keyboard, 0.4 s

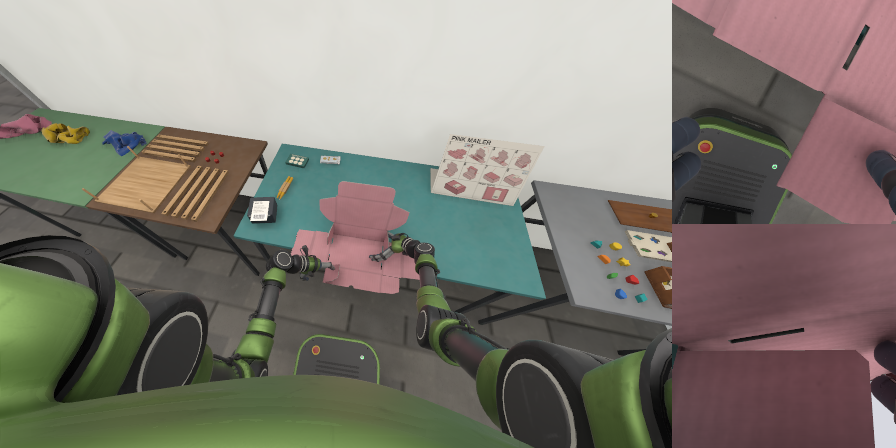R 183 926 462, -77 61 18, -26 -4 -96, 108, tips 0 -63 146, 12 63 147, -12 62 147. L -72 914 332, 24 96 12, 94 -26 20, 103, tips 0 61 146, 12 -59 147, -12 -59 146. Base. Camera 1748, 0 85 53, 100 0 0

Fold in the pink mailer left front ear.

R> x15 L> a14 r5 w3 l1 x1
